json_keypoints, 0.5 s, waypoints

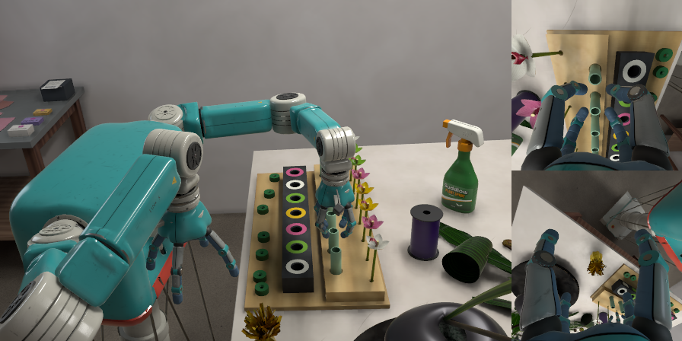R 272 -262 308, 0 0 -100, 0 100 0, 126, tips 0 -73 123, 72 0 123, 0 72 123, -72 0 123. L 481 96 154, -2 0 -100, -59 -81 1, 40, tips 0 27 123, 27 0 123, 0 -27 123, -27 0 123. Base. Camera 561 -931 869, -21 85 -47, 98 20 -7
{"right": {"points": [272.7, -261.7, 428.1, 272.2, -334.7, 308.1, 272.3, -188.6, 308.2], "thumb": [0.0, -72.6, 123.2], "index": [72.4, 0.0, 123.3], "middle": [0.0, 72.4, 123.3], "ring": [-72.4, 0.0, 123.3]}, "left": {"points": [482.8, 96.2, 273.6, 463.1, 71.7, 153.9, 498.5, 120.5, 153.3], "thumb": [0.0, 26.9, 123.3], "index": [26.8, 0.0, 123.3], "middle": [0.0, -26.8, 123.3], "ring": [-26.8, 0.0, 123.3]}, "base": [0.0, 0.0, 0.000]}

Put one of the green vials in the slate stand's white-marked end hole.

{"right": {"points": [272.3, -261.4, 428.3, 271.9, -334.3, 308.2, 272.0, -188.2, 308.4]}, "left": {"points": [489.0, 87.6, 250.7, 469.8, 62.9, 131.0, 505.1, 111.6, 130.4], "thumb": [0.0, 26.8, 123.3], "index": [26.4, 0.0, 123.6], "middle": [0.0, -26.5, 123.6], "ring": [-26.5, 0.0, 123.6]}}
